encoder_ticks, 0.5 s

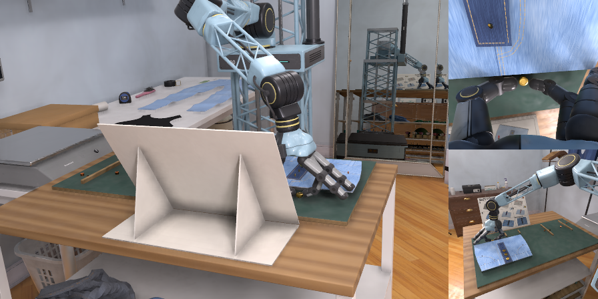R joints 1 79 55 72 -61 55 -29, 796 404 18, 1 14 -99, 5 99 14, 20, tips 0 -22 158, 30 125 157, 0 21 161, -30 124 157. Torso joints 580. Base. Camera 1952 777 520, -86 -43 -29, -43 90 -7
2064,2941,2673,2865,1349,2669,1723,20,0,-22,158,30,125,157,0,21,161,-30,124,157,580,0,0,2048

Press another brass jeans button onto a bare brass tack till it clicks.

2064,2939,2674,2867,1350,2670,1723,16,0,-20,158,30,124,157,0,17,160,-30,124,157,580,0,0,2048
